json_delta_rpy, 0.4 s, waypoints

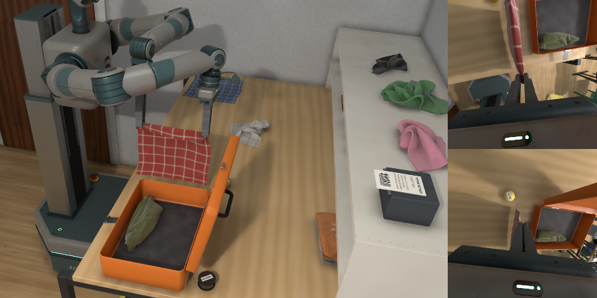R 635 -326 246, 0 -20 -98, -1 -98 20, 2. L 401 -326 246, 0 -21 -98, -1 -98 21, 10. Base. Camera 868 -1579 1068, -11 81 -57, 98 17 6

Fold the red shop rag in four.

{"right": {"position": {"x": 0.8, "y": 1.1, "z": -1.8}, "rotation": {"roll": -0.1, "pitch": 0.0, "yaw": 0.0}, "grip": 0.00}, "left": {"position": {"x": 0.9, "y": 1.6, "z": -1.6}, "grip": 0.04}, "base": {"forward": 0.1, "left": 0.0, "turn_left": 0.0}}
